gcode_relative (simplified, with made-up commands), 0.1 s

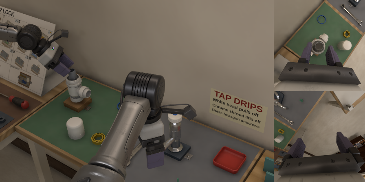R 602 -151 307, 0 0 -100, 0 -100 0, 94. L 481 476 175, 60 -26 -75, -39 -92 1, 44. Base. Camera 417 -823 1003, 19 77 -60, 96 -29 -6

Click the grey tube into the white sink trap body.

T2 G91 G1 X2.4 Y-0.7 Z4.8 A2.5 B6.1 C0.1 S44.2
